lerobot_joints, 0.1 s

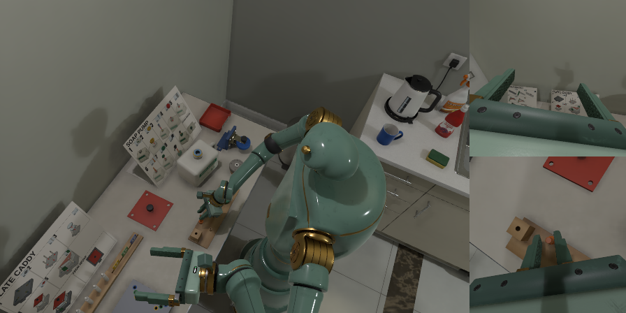R joints 27 18 -67 87 30 -66 -124, 418 -23 98, 46 26 -85, 49 -87 0, 22. L joints 13 82 31 135 -153 80 5, 424 411 748, 99 12 -7, 8 -92 -38, 110. Torso joints 528. Base. Camera 250 591 1578, 5 -54 -84, -98 -20 7
{"right_j1.pos": 26.7, "right_j2.pos": 18.2, "right_j3.pos": -67.0, "right_j4.pos": 87.3, "right_j5.pos": 29.8, "right_j6.pos": -65.5, "right_j7.pos": -124.5, "right_grip.pos": 20, "left_j1.pos": 12.6, "left_j2.pos": 82.4, "left_j3.pos": 31.3, "left_j4.pos": 135.2, "left_j5.pos": -153.1, "left_j6.pos": 80.2, "left_j7.pos": 4.5, "left_grip.pos": 100, "t1.pos": 527.6, "forward.pos": 0.0, "left.pos": 0.0, "turn_left.pos": 0.0}

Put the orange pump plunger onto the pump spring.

{"right_j1.pos": 25.7, "right_j2.pos": 17.1, "right_j3.pos": -66.8, "right_j4.pos": 83.5, "right_j5.pos": 27.6, "right_j6.pos": -61.7, "right_j7.pos": -126.2, "right_grip.pos": 17, "left_j1.pos": 12.7, "left_j2.pos": 82.5, "left_j3.pos": 31.3, "left_j4.pos": 135.1, "left_j5.pos": -153.1, "left_j6.pos": 80.1, "left_j7.pos": 4.6, "left_grip.pos": 100, "t1.pos": 527.3, "forward.pos": 0.1, "left.pos": 0.1, "turn_left.pos": 0.0}
